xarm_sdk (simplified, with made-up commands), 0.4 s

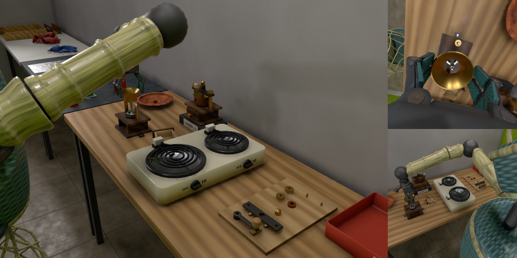R 683 212 179, 0 1 -100, 99 -10 0, 84. Base. Camera 22 -1004 667, 57 69 -44, 77 -64 -1
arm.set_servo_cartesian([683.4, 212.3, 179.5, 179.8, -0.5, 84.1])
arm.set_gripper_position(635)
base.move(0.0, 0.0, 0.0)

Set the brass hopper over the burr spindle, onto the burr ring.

arm.set_servo_cartesian([682.8, 212.6, 133.2, 179.7, -0.6, 84.1])
arm.set_gripper_position(604)
base.move(0.1, 0.0, 0.0)
